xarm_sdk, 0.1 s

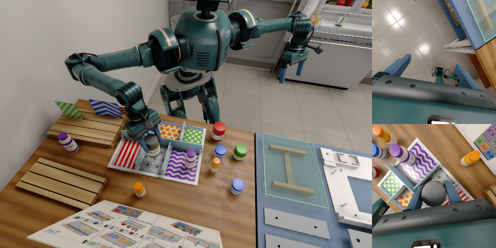R 347 -416 136, 33 10 -94, 28 -96 0, 51. L 356 292 185, 30 0 -95, 1 -100 0, 110. Base. Camera 707 -512 710, -52 34 -78, 51 86 3
right.set_servo_cartesian([347.0, -416.2, 135.9, -179.8, -20.4, 16.3])
right.set_gripper_position(395)
left.set_servo_cartesian([355.9, 291.5, 184.9, 179.9, -17.3, 0.3])
left.set_gripper_position(850)
base.move(0.0, 0.0, 0.0)

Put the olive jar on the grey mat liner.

right.set_servo_cartesian([342.3, -417.7, 105.5, -179.9, -19.8, 17.8])
right.set_gripper_position(301)
left.set_servo_cartesian([356.4, 291.7, 184.5, 179.9, -17.3, 0.3])
